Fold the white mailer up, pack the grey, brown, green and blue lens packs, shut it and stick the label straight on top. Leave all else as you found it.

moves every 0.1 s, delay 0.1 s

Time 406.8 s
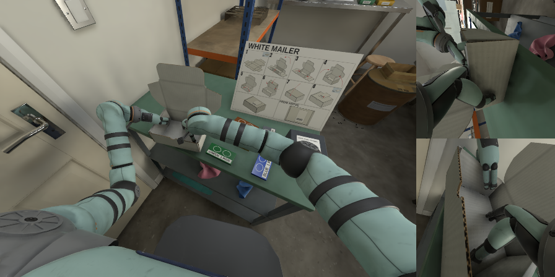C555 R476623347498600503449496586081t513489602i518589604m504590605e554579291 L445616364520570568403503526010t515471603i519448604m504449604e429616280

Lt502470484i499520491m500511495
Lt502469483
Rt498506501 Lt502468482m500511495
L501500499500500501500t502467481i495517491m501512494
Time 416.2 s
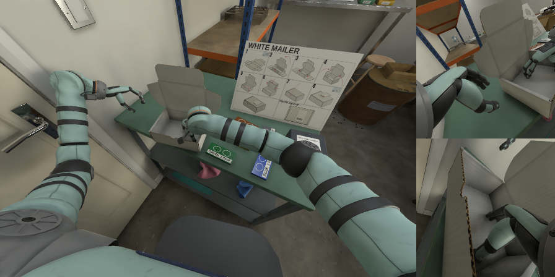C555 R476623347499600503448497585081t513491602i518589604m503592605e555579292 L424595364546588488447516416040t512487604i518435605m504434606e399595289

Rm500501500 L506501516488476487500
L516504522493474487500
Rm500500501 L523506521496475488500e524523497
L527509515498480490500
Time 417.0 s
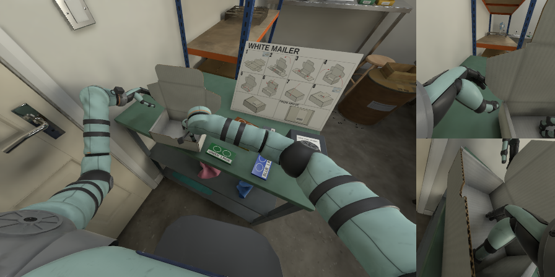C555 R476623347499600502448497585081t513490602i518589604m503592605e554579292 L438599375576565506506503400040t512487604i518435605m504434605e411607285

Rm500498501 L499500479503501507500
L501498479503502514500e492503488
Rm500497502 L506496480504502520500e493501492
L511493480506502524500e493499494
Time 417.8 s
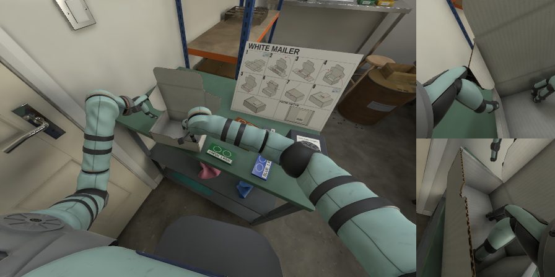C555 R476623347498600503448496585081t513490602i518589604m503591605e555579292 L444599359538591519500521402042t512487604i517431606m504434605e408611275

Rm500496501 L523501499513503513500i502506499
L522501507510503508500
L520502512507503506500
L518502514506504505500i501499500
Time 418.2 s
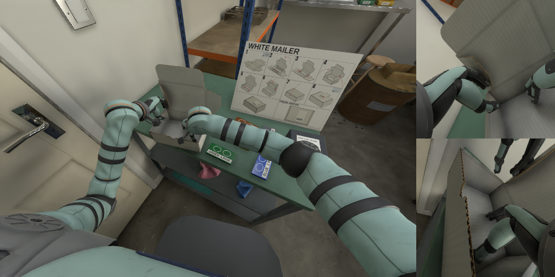C555 R476623347499600503448497585081t513490602i518589604m503591605e555579292 L453599359519591536491538408038t513487604i518439605m504434605e413615273

Rm500495501 L514501511505503503500i501497501
Li500496501m500499500
L502498495497500502500m500498500
Rm500494501 L500497481491499506500i499498500
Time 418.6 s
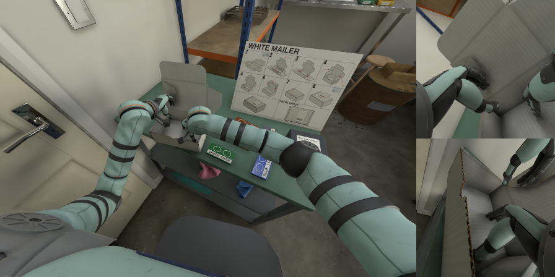C555 R476623347499600503448497585081t513490602i518589604m503591605e554579292 L458600363516589542486544411038t513487604i519437605m503436605e416615275

L497495473487500508500m500498500
Rm500494502 L494493470485503509500
L488492472484510509500
Rm500493502 L481490478484518507500
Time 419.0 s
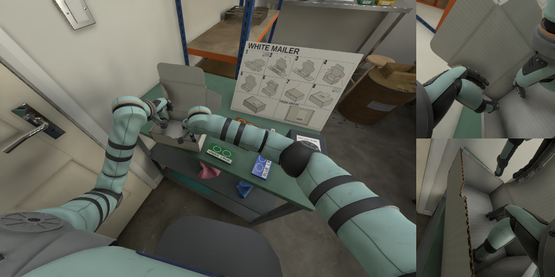C555 R476623347499600503448497585081t513490602i518589604m503591605e554579292 L457598352507596526481527405040t513487604i518435605m503434605e416614278

L481491485487518505500
L490494493494510502500m500501500
Rm500492502
hold
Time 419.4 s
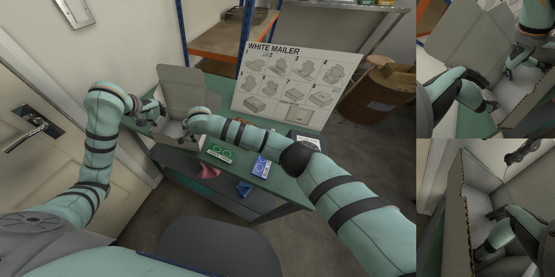C555 R476623347499600503448497585081t513490602i518589604m503591605e555579292 L451595344503600509460510409040t513487604i518435605m503434605e408607281

L500500501499500500500
hold
hold
Rm500491502
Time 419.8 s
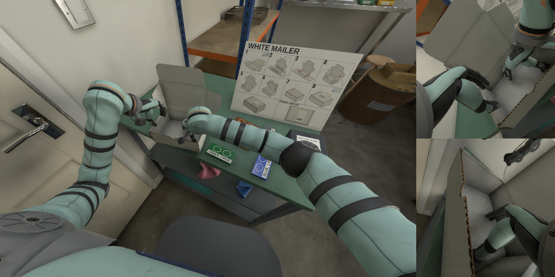C555 R476623347499600503448497585081t514490602i518589604m503591605e555579292 L450595345504600508460509409040t513487604i518435605m503434605e408607282

hold
L499500501
hold
hold
Rm500490502
hold
hold
hold
hold
Rm500489502
hold
hold
hold
hold
Rt502506501
Rm500488501
hold
hold
hold
Rm500489502
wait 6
Rt502506502
Rm500490503
hold
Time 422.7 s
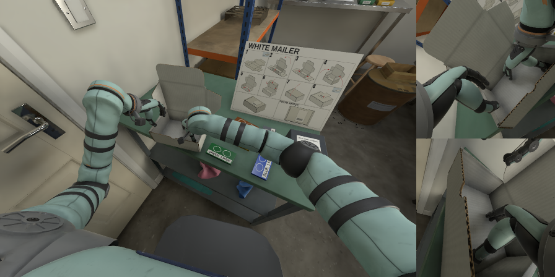C555 R476623347498600503448497585081t513490602i518589604m503589605e555579292 L450596345504600508460509409040t513487604i518435605m503434605e408607281

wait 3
Rt502506501m501491501
hold
Rt502505500
Rm500492501
Rt501505501i500499500 Lt500501500i500499500m500499500
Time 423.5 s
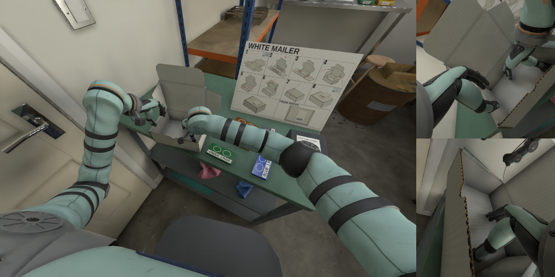C555 R476623347498600503448496585081t514490602i518589604m504589605e555579292 L450596345504600508460509409040t513487604i518435605m503434605e408607281

R501503499t500514503i500494501m500492500 L505502503499506501500t500506500i500494500m500494500
R502494500500501500500t499519503i500489501m500488500 L512507508498516502500t500512500i500488500m500488500e510501507
R502478498500502500500t499520503i500490500m500488500 L515511511498521502500t500516500i500484500m500484500e515502509
R503461494t499513501m500489500 L517514510498521501500t500518499i500483499m500482500e516502508
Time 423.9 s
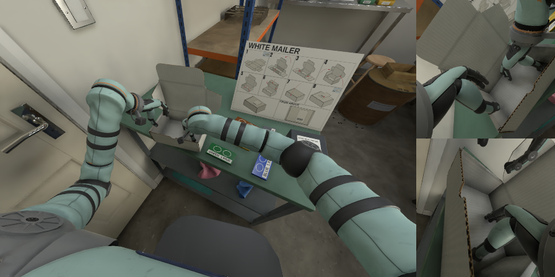C555 R476622346499600503449497586072t513498604i518582607m504582605e555578291 L453597346503600506449507414050t512492604i518429606m503429605e410607282

R507453490500501501500t500508500i500493499m500488500 L514517507498517501500t500514499i500488499m500487500e515505504
R510451487499502503500i500490500m500489500 L509521504499510501500i500493499e515508498
R523461487497504508500t500499500i500497500m500499500 L506523503500505500500e514511492
R540475488494507515500t501509498i500491499m500497499 L503523503e513511490
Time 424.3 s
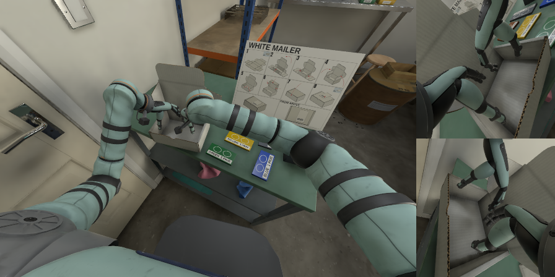C555 R479604343496600503451496587045t513512605i518571606m504569605e560571293 L458606350502600502429503430081t512510603i518411604m503411606e416609283

R551485490492509519500t500501500i500497500m500498500 L502523502e512511490
R554490491492509520500t500504500i500496500m500496500 L502523501500500501500e510510490
R554493490492510521500t500497500i500501500m500499500 L501519501e508508492
R554494490492510521500t500498500 L500515500
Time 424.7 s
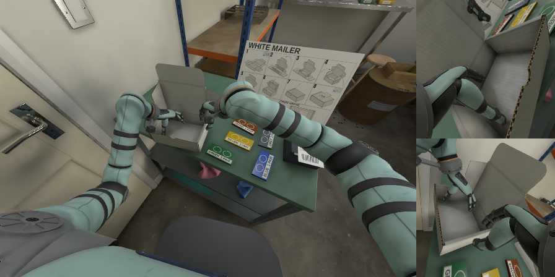C555 R497596338470595495464493593038t513515604i518565605m504566605e584577287 L459617351502600502428503431081t512511603i518412605m503411605e421614279

R545496500493513521500 L500511499
R531499515495518522500 L500509499
R516503529497521520500 L500510499
R504507539498523518500 L499511499
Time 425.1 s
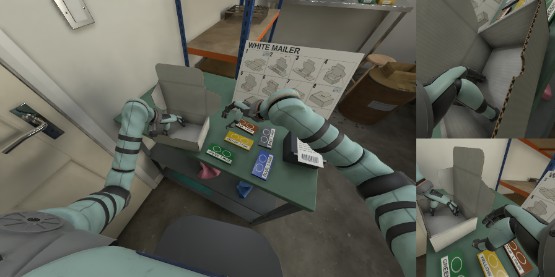C555 R515594340440580497487494599040t513513604i518566605m504566605e599586274 L459623352502600502428503431081t512511603i518412605m503411605e422616277

R498507532499518513500 L499512500
R498504515500509506500 L499512500t502499501
Lm501499501
Lt502498501
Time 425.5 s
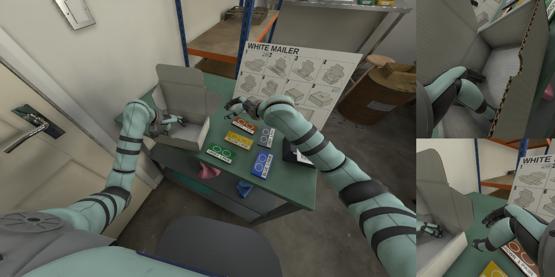C554 R516596353426567511512496599040t513513604i518566605m504566605e593593274 L459623353502600504428504431081t512512603i518412605m503411604e422616277

L499512499
Lt502497501m501498502
R499499502 Lm502498502
R498499503 Lt503496501
R497500504 Lm502498502
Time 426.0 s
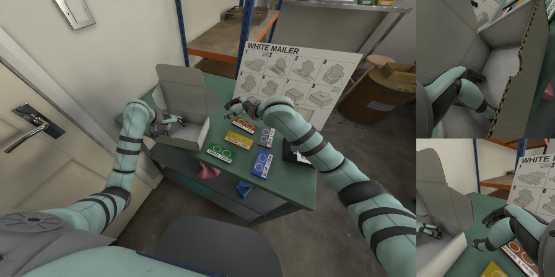C554 R516596354426567512513496599040t513513604i518566605m504566605e593593274 L459623353502600504428504431081t512512603i518412605m503411604e422617277

Lt503496502
hold
Lt503495502
hold
R499500501
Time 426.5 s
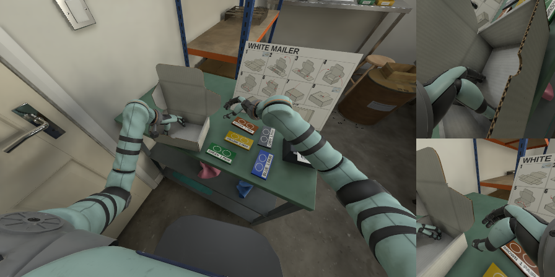C554 R515596354426567512513496599040t513513604i518566605m504566605e592593275 L459623353502600504428505431081t512512603i518412605m503411605e422617277

R492503502
R483507503500500502500 Lt504495502
R479509503
R480509502500500502500
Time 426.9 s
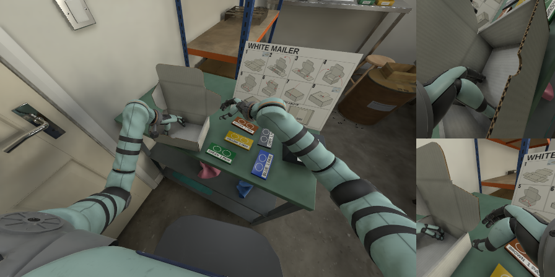C554 R510598355425565512513496599040t513513604i518566605m504566605e589595275 L459623353502600504428505431081t512511603i518412605m503410605e422617277

R485505495501500500500
R489501486501500497500 Lt504495502
R489498482501499490500
R486497483502498483500
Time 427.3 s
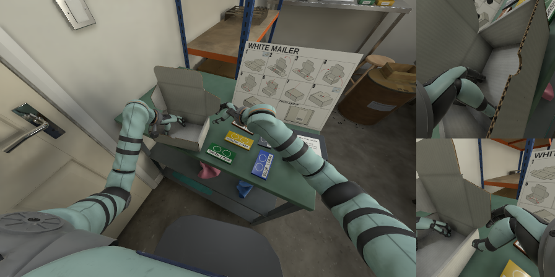C555 R504600351427568513512494599041t513513604i517567605m504566605e585598275 L459623353502600504428505431081t513511603i518412605m504410605e422617277

R481495486504499478500i501497500
R477492489506499474500i501495500 Lt504494502m502498501
R474492494508499474500
R474494498510499476500i502494500 Lm502497501
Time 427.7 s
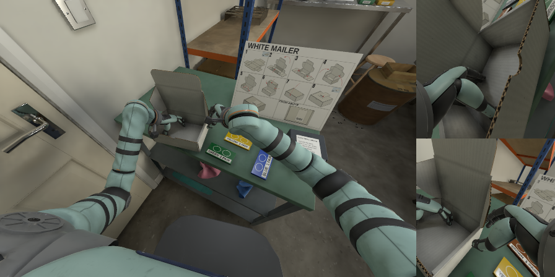C555 R497599345454587519508483598041t513513604i516568605m504566605e578594280 L459623353503600504428505431081t513511603i518412605m504411605e422617277

R475498502512499479500i502495500
R477501507513499483500i502497500 Lm501497501
R483502514511498488500 Lt504494502
R489502519507497492500i501501500 Lt504494502
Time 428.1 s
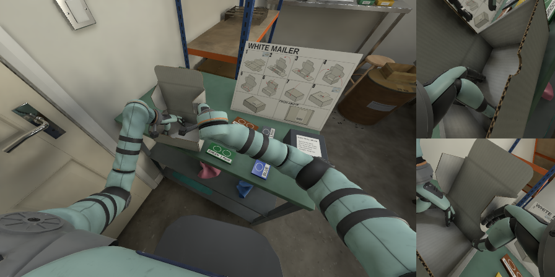C554 R488599347480592535500464593038t513513604i518562605m504566605e566589287 L459623353502600504428504431081t513511603i518412605m504410605e422617277

R492502521506497495500i500503500e494485509
R493502521506497496500i499503500m500502501 Lm501498501
R497501515503498497500
R498500505
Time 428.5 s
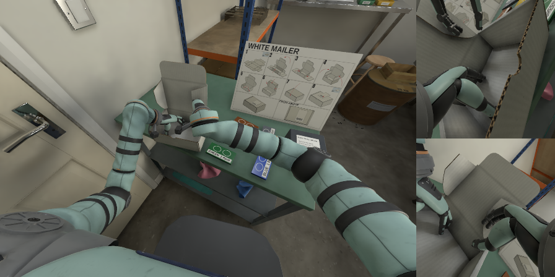C554 R485599356486589543493456590038t513513605i518565605m503564605e563583290 L459623353502600504428504431081t513510603i518412605m504410605e422617277

R495498493495500497500i500501500m500503501 Lm501499501
R489497483490501495500m501503501
R486496479488502494500m501503500
R484495478486502493500e472496500
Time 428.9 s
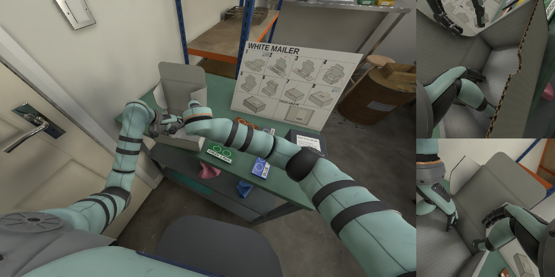C554 R482599350491593534492465593040t513513605i518565605m504566606e558583291 L459623353502600504428504431081t513510603i518412605m504410605e422617277

R479492476483502494500e470483505 Lt504495502
R475489474481502497500e471471509
R483492483487502498500m499499500e482478506
R495496495m499498500
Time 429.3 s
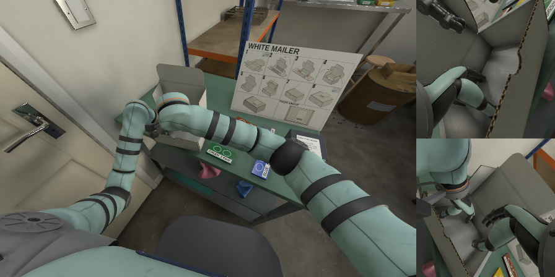C554 R473595339499599511493489599041t513513604i518566605m504568605e547576292 L459623353502600504428505431081t513510603i518412605m504410605e423617277

Lm501500501
hold
hold
hold
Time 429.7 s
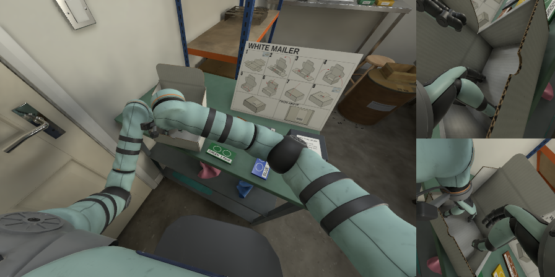C555 R473595338500600509493491599040t513513604i518566605m503566605e544574293 L459623353502600504428504431081t513511603i518412605m504410605e423616277

R501500501 Lm500500501
Lt503495502
R501500502
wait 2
R506500497e509497503 L500503500t502493502i500503501m500503501
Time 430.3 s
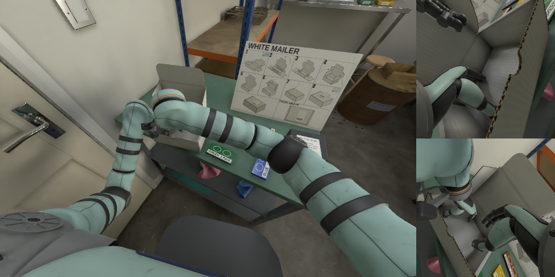C555 R473595338500600509493491599040t513513604i518566605m503566605e545574293 L459623353502600504428505431081t513511603i518412605m503410605e423617277

R511500494e516494505 L500493500t500493502i500505501m500505501
R513499492e516497503 L499476497m500506500
R514498489 L496460493i500502500
R513498488 L491453488500499499500t499497500i500499499m500504500e481482515
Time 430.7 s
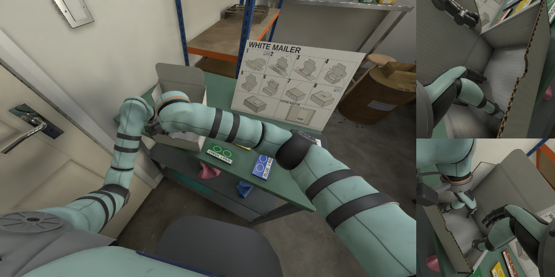C555 R477595335500600509493491599040t513513604i518566605m503566605e550572292 L458618351502600502428503431076t513505605i518418606m504414606e421614278

R512498489 L485454486499497498500m500505500e476480513
R513499490 L474465486497494496500i500492498e470482503
R513500491499500500500 L463477486494489492500t500503499i500493498m500500499e468487490
R513499492 L455485490493484489500t500497501i500498500m500501500e472493482
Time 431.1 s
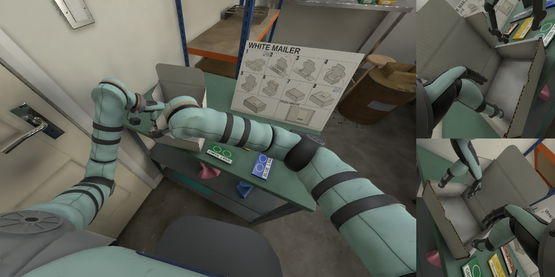C555 R482595331499600510493490599040t513513604i518566605m503566605e555575292 L451601347505600501432504427069t512501605i517420607m504419605e409607282

R513499491e514497501 L451490495493481487500t500499500i500499500e478497480
R513499490e516490504 L452494502493479485500i500503500e486500483
R512499491e514493502 L458495507494479485500t500500499i500501499e492501489
R508500495 L475497505497487491500
